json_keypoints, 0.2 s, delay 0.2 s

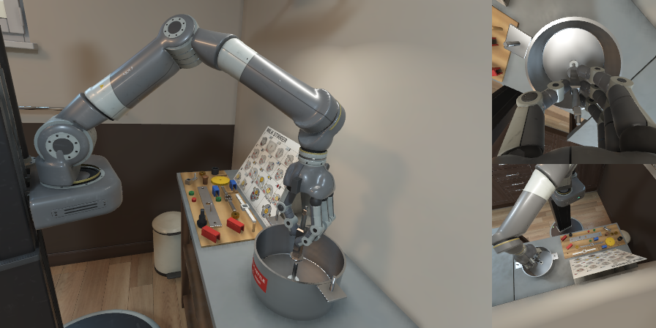R 474 -458 163, 1 -3 -100, 22 -97 3, 14, tips 0 -18 176, 30 13 178, 0 19 179, -30 13 177. Camera 24 -788 525, 58 73 -36, 80 -59 9
{"arm": {"points": [472.8, -453.9, 283.0, 470.3, -441.0, 162.5, 477.9, -474.2, 163.7], "thumb": [0.0, -18.2, 176.1], "index": [30.3, 13.3, 177.6], "middle": [0.0, 19.2, 179.1], "ring": [-30.3, 13.3, 177.3]}}

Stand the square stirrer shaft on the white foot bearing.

{"arm": {"points": [475.3, -453.5, 268.7, 472.9, -448.7, 148.4, 477.4, -468.2, 149.2], "thumb": [0.0, -14.4, 174.6], "index": [30.3, 14.2, 177.6], "middle": [0.0, 12.3, 177.0], "ring": [-30.3, 13.7, 177.3]}}
